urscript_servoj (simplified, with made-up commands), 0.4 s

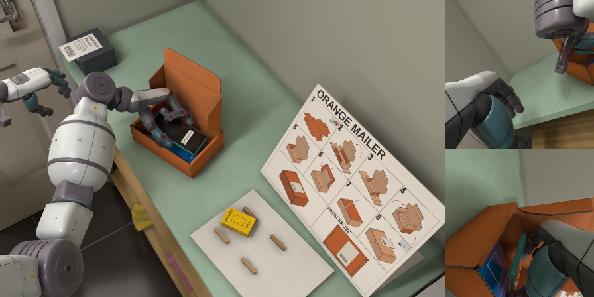R joints 41 -1 -41 73 -37 -83 17, 778 -41 866, 11 -72 -68, 99 11 5, 45, tips 21 13 153, 22 100 155, 8 55 79. L joints 7 35 -17 122 -1 -60 41, 597 259 898, 34 3 -94, -94 -7 -34, 45, tips 21 -25 153, 30 -90 154, 6 -91 155. Torso joints 564. Base. Camera 259 -704 1932, 42 40 -81, 69 -73 0
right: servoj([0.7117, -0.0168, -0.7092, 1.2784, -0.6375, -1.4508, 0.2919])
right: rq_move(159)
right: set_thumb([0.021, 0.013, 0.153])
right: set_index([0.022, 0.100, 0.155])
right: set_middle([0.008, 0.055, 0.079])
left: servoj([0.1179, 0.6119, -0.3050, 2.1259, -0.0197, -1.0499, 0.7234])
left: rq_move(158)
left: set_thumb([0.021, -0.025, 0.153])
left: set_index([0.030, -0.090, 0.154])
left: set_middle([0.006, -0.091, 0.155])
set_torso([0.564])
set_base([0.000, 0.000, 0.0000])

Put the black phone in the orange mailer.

right: servoj([0.7198, -0.0154, -0.7362, 1.1981, -0.6085, -1.4167, 0.3352])
right: rq_move(191)
right: set_thumb([0.021, 0.027, 0.152])
right: set_index([0.023, 0.086, 0.154])
left: servoj([0.1171, 0.6118, -0.3053, 2.1256, -0.0197, -1.0493, 0.7236])
left: rq_move(159)
left: set_thumb([0.021, -0.024, 0.153])
